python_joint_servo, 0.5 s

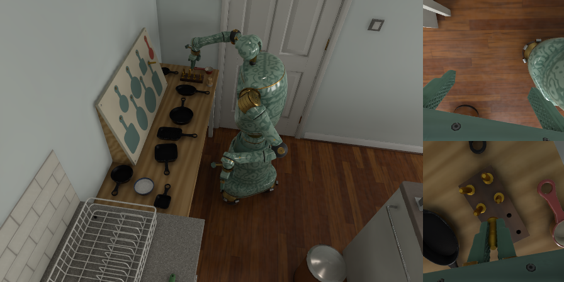R joints 93 68 -89 95 110 -92 -108, 528 -417 897, 15 -1 -99, -30 -95 -4, 11. L joints -42 24 34 124 72 -99 5, 159 456 696, 2 -1 -100, -24 -97 0, 110. Torso joints 272. Base. Camera 152 1544 2218, 7 -67 -73, -99 -14 4
right.servo_j([1.623, 1.185, -1.552, 1.654, 1.912, -1.601, -1.877])
right.gripper.move(0.011)
left.servo_j([-0.730, 0.427, 0.585, 2.159, 1.248, -1.721, 0.092])
left.gripper.move(0.110)
torso.move(0.272)
base.move(0.000, 0.000, 0.000)

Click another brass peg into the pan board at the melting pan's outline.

right.servo_j([1.751, 1.154, -1.449, 1.813, 1.743, -1.549, -1.693])
right.gripper.move(0.000)
left.servo_j([-0.731, 0.428, 0.587, 2.162, 1.251, -1.723, 0.094])
torso.move(0.271)
